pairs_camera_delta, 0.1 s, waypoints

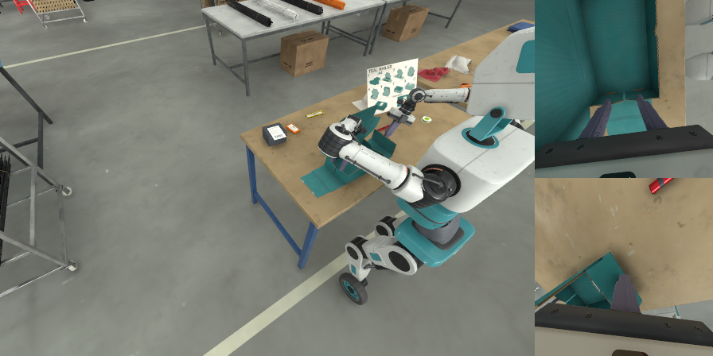R 663 -222 1266, -34 75 57, 93 35 9, 0. L 362 -72 1152, 0 63 78, 52 67 -54, 59. Base. Camera 1721, -1 -63 -78

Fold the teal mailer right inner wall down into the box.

R: position x=-6 y=+1 z=-7 rotation rx=+3.2 ry=-2.6 rz=-5.7 | L: position x=+0 y=+6 z=+4 rotation rx=-0.2 ry=+0.2 rz=-0.6 grip=+1 | base forward=+0 left=+0 turn_left=+0.0
